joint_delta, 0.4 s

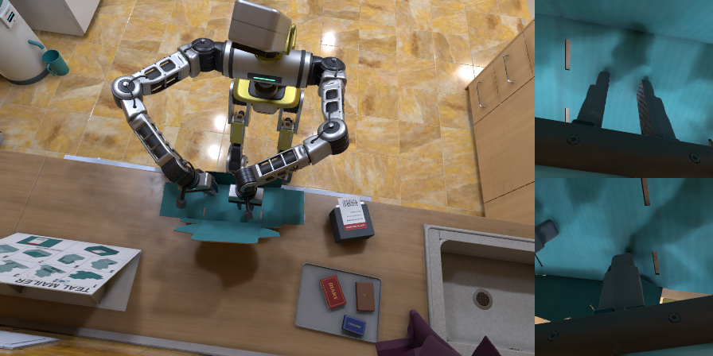R joints 102 42 -108 91 -60 64 34, 482 -128 30, -4 43 -90, 8 -90 -43, 0. L joints 104 6 -112 74 -76 72 65, 512 -1 16, 11 0 -99, 2 -100 0, 30. Torso joints 371. Base. Camera 836 63 1120, -37 0 -93, -14 99 5

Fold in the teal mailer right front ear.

R461583533390592558312501 L493500497499499496499500 T502 B500500500
